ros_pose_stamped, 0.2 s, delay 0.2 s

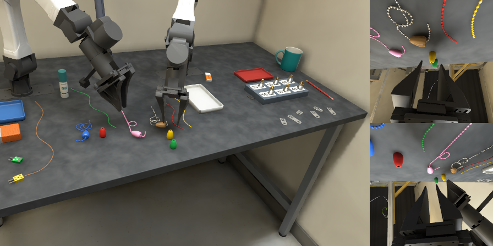R 363 -59 86, 55 43 -71, -61 79 1, 21. L 429 76 50, 51 -30 -80, 55 83 4, 40. Camera 1101 -306 582, -69 44 -57, 46 88 12
right_pose: {position: {x: 0.3630, y: -0.0587, z: 0.0859}, orientation: {x: -0.295, y: 0.877, z: 0.126, w: 0.359}}
right_gripper: {position: 0.0209}
left_pose: {position: {x: 0.4287, y: 0.0760, z: 0.0500}, orientation: {x: 0.282, y: 0.907, z: -0.072, w: 0.306}}
left_gripper: {position: 0.0399}

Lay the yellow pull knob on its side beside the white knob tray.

right_pose: {position: {x: 0.3637, y: -0.0581, z: 0.0859}, orientation: {x: -0.295, y: 0.876, z: 0.126, w: 0.360}}
left_pose: {position: {x: 0.4283, y: 0.0781, z: 0.0476}, orientation: {x: 0.253, y: 0.911, z: -0.084, w: 0.315}}
